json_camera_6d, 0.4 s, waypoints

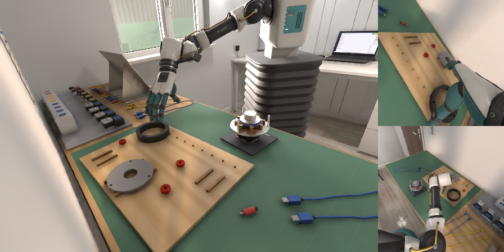R -67 -49 684, 9 87 48, -33 48 -81, 96, tips 15 -33 109, 21 126 110, 4 128 111, -13 128 107, -30 122 87. Base. Camera 387, -9 -87 -48
{"arm": {"position": [-0.067, -0.049, 0.684], "rotation": [0.938, 0.088, -0.335, -0.335, 0.481, -0.810], "gripper": 0.096, "thumb": [0.015, -0.033, 0.109], "index": [0.021, 0.126, 0.110], "middle": [0.004, 0.128, 0.111], "ring": [-0.013, 0.128, 0.107], "little": [-0.030, 0.122, 0.087]}, "base": [0.000, 0.000, 0.000]}

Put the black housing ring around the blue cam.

{"arm": {"position": [-0.131, -0.027, 0.718], "rotation": [0.956, 0.058, -0.288, -0.279, 0.489, -0.827], "gripper": 0.096, "thumb": [0.015, -0.034, 0.109], "index": [0.021, 0.126, 0.110], "middle": [0.004, 0.128, 0.111], "ring": [-0.012, 0.128, 0.107], "little": [-0.030, 0.123, 0.086]}, "base": [0.000, 0.000, 0.000]}
